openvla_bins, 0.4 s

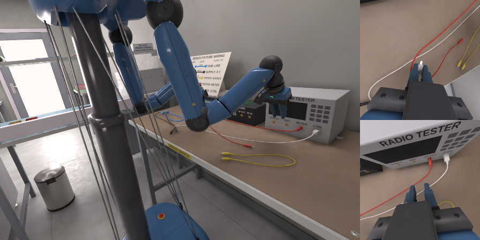R 419 -25 750, 43 75 51, 57 21 -79, 24. L 138 -37 948, 40 91 8, 6 6 -100, 12. Base. Camera 403, -11 -94 -33

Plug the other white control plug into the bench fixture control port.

128 128 128 128 128 128 65 144 115 137 90 47 119 17 128 128 128
